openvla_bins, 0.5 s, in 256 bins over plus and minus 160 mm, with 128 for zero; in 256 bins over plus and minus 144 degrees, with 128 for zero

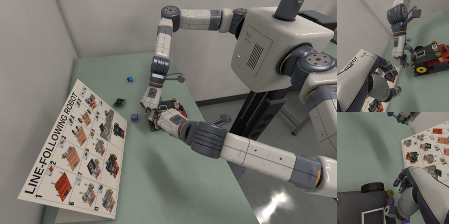R -62 16 764, -4 68 73, -33 69 -65, 15, tips 17 26 107, 17 69 108, 6 43 74, -10 40 66, -21 39 59. L 1 58 587, -24 43 87, 55 80 -24, 26, tips 15 -26 125, 24 -67 125, 7 -67 126, -10 -40 66, -21 -39 60. Base. Camera 657, 4 -68 -73

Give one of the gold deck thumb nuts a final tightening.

128 134 135 128 128 128 42 128 128 128 128 128 128 128 128 128 128 128 128 128 128 128 128 128 128 128 128 128 68 128 128 128 128 128 128 128 128 128 128 128 128 128 128 128 128 128 128
